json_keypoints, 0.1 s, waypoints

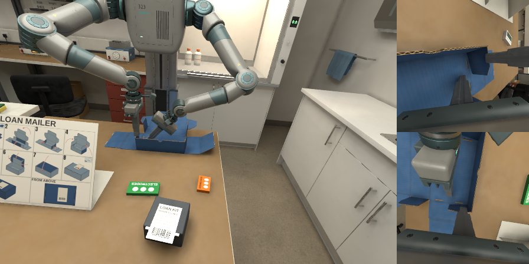R 434 -41 870, 1 0 -100, 100 -2 1, 0. L 378 0 797, -1 -63 -78, -2 -78 63, 0. Base. Camera 1227 206 1388, -85 6 -52, 1 100 9
{"right": {"points": [432.9, -41.3, 989.6, 424.3, -40.9, 869.5, 444.3, -41.2, 869.7]}, "left": {"points": [379.2, 75.1, 890.1, 377.9, -7.9, 802.8, 378.2, 7.7, 790.3]}, "base": [0.0, 0.0, 0.000]}

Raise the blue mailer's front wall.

{"right": {"points": [411.2, -41.2, 995.2, 401.5, -40.8, 875.2, 421.5, -41.1, 875.2]}, "left": {"points": [379.5, 75.1, 883.8, 378.2, -6.6, 795.3, 378.5, 9.4, 782.9]}, "base": [0.2, -0.3, 0.000]}
